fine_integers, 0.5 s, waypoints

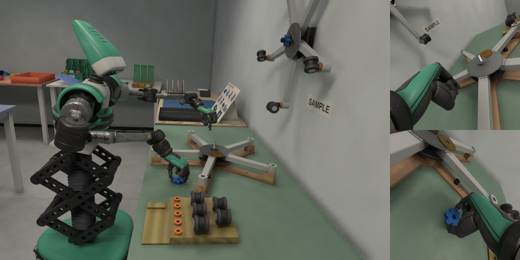R 492 -303 15, 0 0 -100, 100 -8 0, 25, tips 15 19 124, 15 72 125, 7 45 62, -10 43 55, -22 41 51. L 664 42 144, 23 -29 -93, -68 64 -37, 0, tips 21 -44 80, 18 -48 125, 6 -44 74, -10 -40 66, -22 -39 60. Base. Camera 451 -1355 590, 9 95 -31, 100 -7 6
49175,-30324,1482,-23058,-21336,21,2465,1545,1901,12437,1527,7194,12523,662,4538,6242,-1016,4336,5546,-2217,4149,5060,66365,4235,14420,-11717,27567,-5580,0,2128,-4381,8042,1755,-4777,12456,598,-4357,7418,-972,-3977,6643,-2232,-3908,6006,0,0,0

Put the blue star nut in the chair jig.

49175,-30335,1477,-23060,-21333,28,3629,1544,1176,12435,1525,8193,12521,662,4438,6742,-1016,4236,5746,-2217,4049,5160,66370,4235,14414,-11718,27569,-5581,0,2073,-4461,8046,1751,-4791,12484,659,-4390,7437,-968,-4015,6680,-2208,-3824,6030,0,2,0
